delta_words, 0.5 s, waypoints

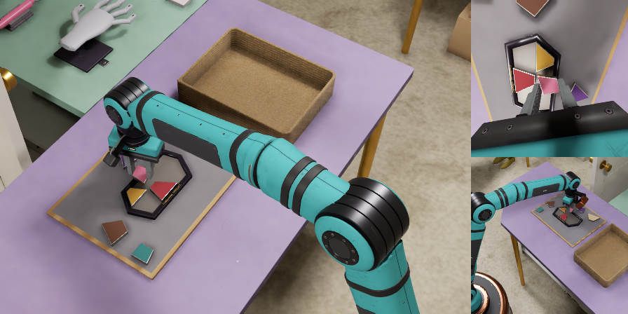R -198 1248 944, 0 100 0, -96 0 28, 34. Camera 1301, 1 79 62, 100 -1 0

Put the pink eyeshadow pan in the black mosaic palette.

R right 29 down 4 away 21 cw 18 close 4
